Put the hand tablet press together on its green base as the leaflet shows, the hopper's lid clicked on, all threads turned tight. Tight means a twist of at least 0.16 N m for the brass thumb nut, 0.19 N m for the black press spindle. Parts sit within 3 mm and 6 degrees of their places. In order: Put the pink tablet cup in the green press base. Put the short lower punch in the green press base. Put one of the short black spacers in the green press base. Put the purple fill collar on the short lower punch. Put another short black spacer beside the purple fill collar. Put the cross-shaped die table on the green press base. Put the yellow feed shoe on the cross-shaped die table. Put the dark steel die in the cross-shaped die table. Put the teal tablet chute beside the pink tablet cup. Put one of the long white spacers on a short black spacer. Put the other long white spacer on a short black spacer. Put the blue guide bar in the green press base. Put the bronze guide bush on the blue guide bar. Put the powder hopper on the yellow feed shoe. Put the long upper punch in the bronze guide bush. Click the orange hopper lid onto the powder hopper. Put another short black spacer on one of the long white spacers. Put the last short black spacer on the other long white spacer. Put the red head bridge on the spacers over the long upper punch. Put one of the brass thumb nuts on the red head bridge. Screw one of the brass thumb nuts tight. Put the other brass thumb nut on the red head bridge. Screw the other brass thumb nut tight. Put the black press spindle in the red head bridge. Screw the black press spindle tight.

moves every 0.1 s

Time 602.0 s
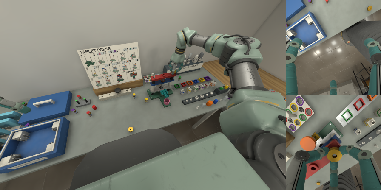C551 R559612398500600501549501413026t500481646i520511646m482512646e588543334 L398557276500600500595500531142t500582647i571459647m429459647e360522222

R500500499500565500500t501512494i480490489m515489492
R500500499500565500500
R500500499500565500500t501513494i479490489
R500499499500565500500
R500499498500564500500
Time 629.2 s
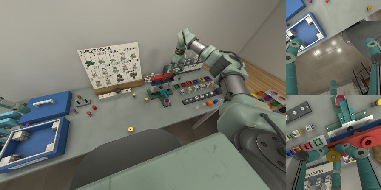C551 R559613398500600500417500556025t500480646i520501645m487518646e589560333 L398557276500600500595500531142t500582647i571459647m429459647e360523222

Ri479511493
hold
Rt501511495i484506495m509479492
R499498499500502500500t500504499i495501499m503494498
Rt500499500i501500500m499500500
Rt500498500i501502500m498501500
R499496499t500501499i499501500m499499500
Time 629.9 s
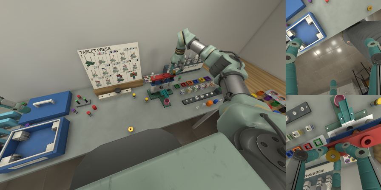C551 R559613398500600500418500557030t500477647i522501645m486519646e588560333 L398557276500600500595500531142t500582647i571459647m429459647e360523222

R499489499500499500500t500500499i500502500m499500500
R499480498500498500500t500497499i503503500m496501500
R496470494500495500500t500493500i506508501m491500501
R492466488500491500500t500495500i503510501m492497500
R483469479500487500500i502509501m493497500
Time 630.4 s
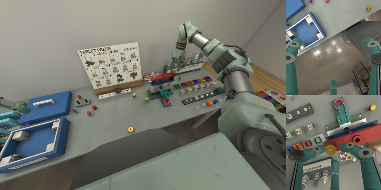C551 R558604396500600500414500552040t500471646i526508646m479518646e589554333 L399557276500600500595500531142t500582647i571459647m429459647e361523222

R475477469500484500500t500499500i501507501m495498500
R466489458500480500500m496499500
R459500450499476500500t500499500
R456510446499473501500
R454516446499470501500t500499500i501501500m499500500
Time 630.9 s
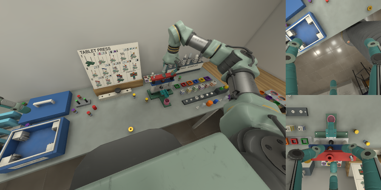C551 R539601375500600500401500515045t500470646i526515647m474516646e593554331 L398557276500600500595500531142t500582647i571459647m429459647e361523222

R455521446499468501500
R455524447499467500500t500499500i501501500m499500500
R457527448500466500500
R458528449500466500500
R458530449500466501500
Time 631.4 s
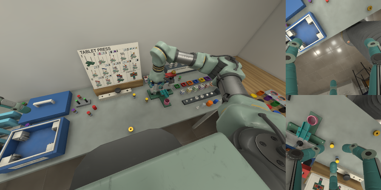C551 R519613351501600501408501462047t500469646i527515647m473516646e588562334 L398557276500600500595500531142t500582647i571459647m429459647e361523222

R458531450499466501500
R459533451499466501500
R460534451499467500500
R460535451500468500500
R460536452500469500500
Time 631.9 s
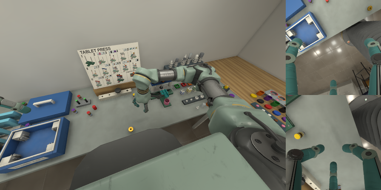C551 R499630328501600500441500419047t500469646i527516647m473516646e570572337 L399557276500600500595500531142t500582647i571459647m429459647e361523222

R461537453500471501500
R463538455500474501500
R467536460500478501500
R473533466500483500500
R481526475500488500500
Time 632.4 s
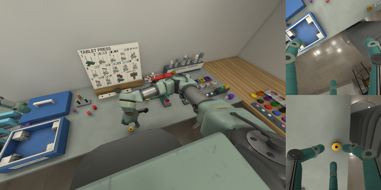C551 R483647309501600500474500403047t500469646i527516647m473516646e549584336 L399557276500600500595500531142t500582647i571459647m429459647e361523223

R489519484500492500500
R495510492500496501500
hold
hold
R502499500
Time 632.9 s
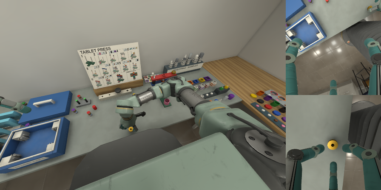C551 R480651306500600500480500402047t500469646i527516647m473516646e545588334 L399557276500600500595500531142t500582647i571459647m429459647e361522223

hold
hold
hold
R502499500
hold
R502499500
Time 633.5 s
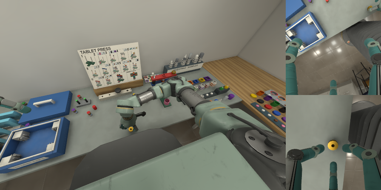C551 R481651307500600500480500402047t500469646i527516647m473516646e545588334 L399557276500600500595500531142t500582647i571459647m429459647e361523223

hold
hold
R501507500e499500500
R500516500e497502499
R499526499e496508496
R498529499t500503500i496498500m503498500e497514493
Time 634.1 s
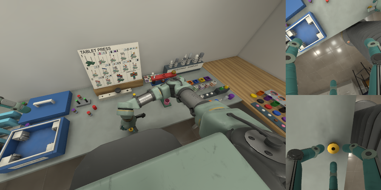C551 R480658307500600500480500402047t500469646i527516647m473516646e545589334 L399557276500600500595500531142t500582647i571459647m429459647e361522223

R499527499t500504500m504498500e499516492
R500521499i495498500m504498500e500514493
R501511499t500504500i495498500m504498500
Rt500504500i496497500m504498500
Rt500504500i496497500m504498500
